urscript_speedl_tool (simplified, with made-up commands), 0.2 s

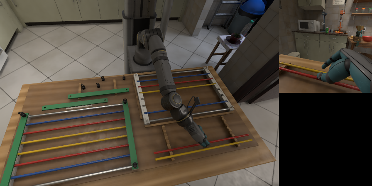R 306 549 169, 73 68 -7, 9 -20 -98, 6, tips 13 26 105, 13 53 106, 5 37 62. Base. Camera 612, 5 82 58, 100 -6 0

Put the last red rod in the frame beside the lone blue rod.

speedl(in_tool([-0.007, 0.001, 0.012, 0.00, 0.00, 0.00]), a=5)
rq_move(235)
set_thumb([0.000, 0.000, 0.000])
set_index([0.000, 0.000, 0.000])
set_middle([0.000, 0.000, 0.000])
set_base([0.000, 0.000, 0.00])
